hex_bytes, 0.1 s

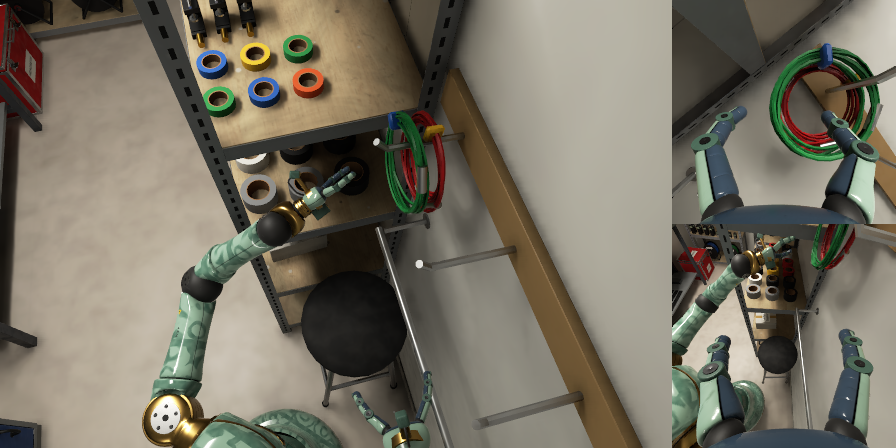R 69 675 90, -14 46 87, 96 -16 24, 83, tips 0 -50 96, 0 49 97. L 15 764 483, 80 -30 52, 13 -75 -64, 59, tips 0 36 96, 0 -35 97. Camera 1579, -1 90 44, 100 1 0

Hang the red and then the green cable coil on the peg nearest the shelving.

8017FC7FD8008008000008008008008008008007AC7D776289E7B37B549E800800800800800800
